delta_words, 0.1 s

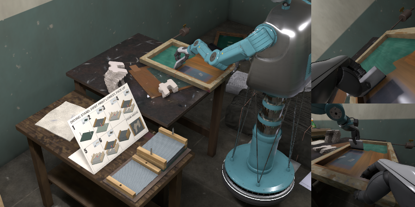R 473 1407 2204, -40 77 -49, -78 0 62, 30, tips 15 24 124, 21 68 125, 4 69 125. L 168 1365 2264, -18 97 14, 76 23 -61, 6, tips 17 -36 123, 23 -57 124, 5 -58 124. Base. Camera 1500, 0 60 80, 100 -1 0

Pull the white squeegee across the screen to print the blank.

R right 1 down 2 tipaway 0 close 15t499524493i499484495m500491497 L down 6 near 1 tipaway 0 close 6t505472487i496521489m500510495 B500500500
